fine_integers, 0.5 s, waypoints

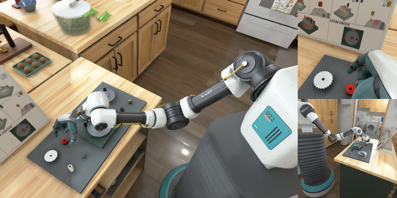R 673 -298 75, 40 41 -82, 72 -70 -1, 41, tips 15 8 125, 15 85 126, 6 44 74, -10 40 66, -22 39 59. Camera 505 149 798, -24 -59 -77, -95 31 6
67264,-29843,7457,-25719,-10800,-8065,4139,1484,816,12456,1470,8540,12567,626,4370,7431,-1011,3986,6591,-2164,3943,5937

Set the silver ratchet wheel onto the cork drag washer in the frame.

71990,-28553,5788,-25121,-11767,-7840,4180,1481,921,12456,1472,8433,12567,629,4376,7366,-1018,4012,6532,-2106,3961,5844
